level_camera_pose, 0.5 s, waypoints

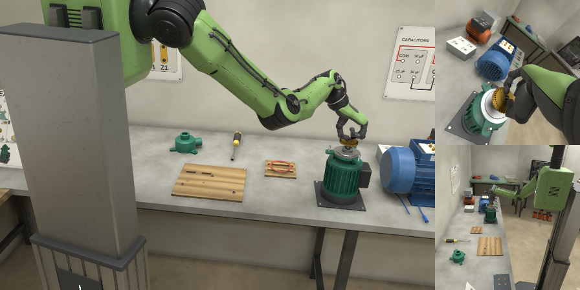R 445 555 1120, 0 100 0, 99 0 -16, 1, tips 9 35 106, 26 56 108, 7 45 74, -10 41 66. Base. Camera 767, 1 46 89, 100 -2 0
R611639530500600500599500484001t500500500i500500500m500500500r500500500 B500500500

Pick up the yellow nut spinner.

R612639530500600499599500484005t508497500i493506499m500499499r500500499
